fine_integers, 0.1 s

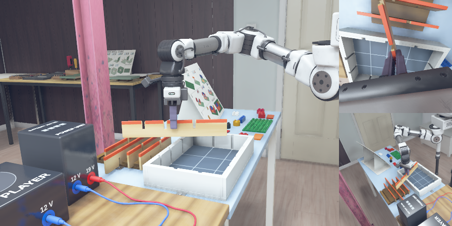R 636 232 131, 1 1 -100, 59 -81 0, 5. Base. Camera 51 938 385, 63 -74 -23, -77 -64 -4
63592,23192,13055,-29842,-9753,-159,514,0,0,0

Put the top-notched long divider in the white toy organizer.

59395,22071,13002,-27649,-14887,-105,5,-3,-17,-1
